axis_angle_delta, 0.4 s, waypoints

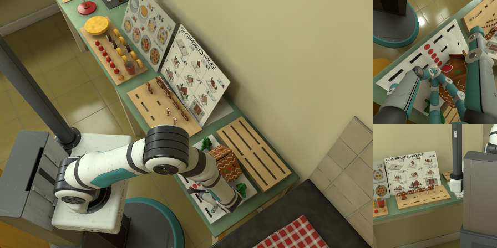R 436 136 106, -30 44 -85, 79 61 4, 4, tips 0 -10 146, 100 -33 140, 6 8 147, -6 7 147, -94 -30 143. Base. Camera 463 -302 1370, -9 50 -86, 99 9 -6

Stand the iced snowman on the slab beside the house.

position: 0.1 -0.1 -0.8; rotation: -0.68 -0.72 -0.12 0.4; gripper: 0.0; thumb: 0.0 1.1 -0.7; index: 0.0 0.0 0.0; middle: -0.7 -0.8 -0.6; ring: 0.7 -1.0 -0.7; little: 0.0 0.0 0.0
base: 0.0 0.0 0.0
